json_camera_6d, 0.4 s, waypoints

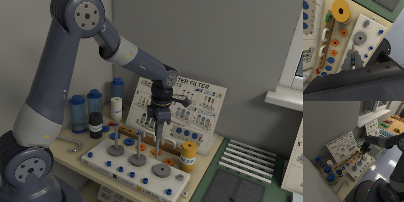R 25 118 904, -6 89 46, 18 46 -87, 11. Base. Camera 686, 6 -89 -45
{"arm": {"position": [0.025, 0.118, 0.904], "rotation": [0.982, -0.029, 0.187, 0.179, 0.460, -0.870], "gripper": 0.011}, "base": [0.000, 0.000, 0.000]}

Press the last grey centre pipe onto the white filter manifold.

{"arm": {"position": [0.047, 0.145, 0.877], "rotation": [0.982, -0.031, 0.186, 0.180, 0.452, -0.873], "gripper": 0.000}, "base": [0.000, 0.000, 0.000]}
